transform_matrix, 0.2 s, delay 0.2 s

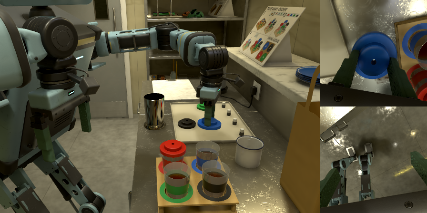R 339 -242 254, 0 0 -100, 0 -100 0, 110. L 581 156 150, 1 0 -100, -7 -100 0, 45. Base. Camera 662 -598 517, -30 87 -40, 95 32 -1
right matrix: 1.000 0.000 -0.001 0.339 0.000 -1.000 -0.001 -0.242 -0.001 0.001 -1.000 0.254; gripper: 0.110
left matrix: 0.997 -0.072 0.013 0.581 -0.072 -0.997 -0.003 0.156 0.013 0.002 -1.000 0.150; gripper: 0.045
base: 0.000 0.000 0.000

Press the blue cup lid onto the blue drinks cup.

right matrix: 1.000 0.000 -0.001 0.339 0.000 -1.000 0.000 -0.242 -0.001 0.000 -1.000 0.255
left matrix: 0.997 -0.081 0.014 0.581 -0.081 -0.997 -0.003 0.102 0.014 0.002 -1.000 0.168; gripper: 0.042
